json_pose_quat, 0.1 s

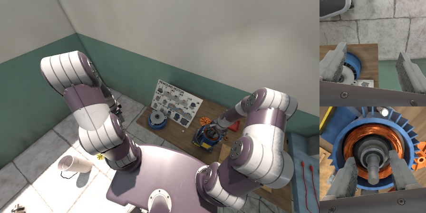R 386 -265 184, 1 -1 -100, 82 57 0, 52. L 270 378 297, 0 0 -100, 47 88 0, 80. Base. Camera 12 20 914, 55 16 -82, 27 -96 0
{"right": {"position": [0.386, -0.265, 0.184], "rotation": [0.004, 0.463, 0.886, -0.002], "gripper": 0.052}, "left": {"position": [0.270, 0.378, 0.297], "rotation": [0.002, 0.243, 0.970, 0.001], "gripper": 0.080}, "base": [0.000, 0.000, 0.000]}

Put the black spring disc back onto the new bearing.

{"right": {"position": [0.386, -0.264, 0.213]}, "left": {"position": [0.269, 0.378, 0.297]}}
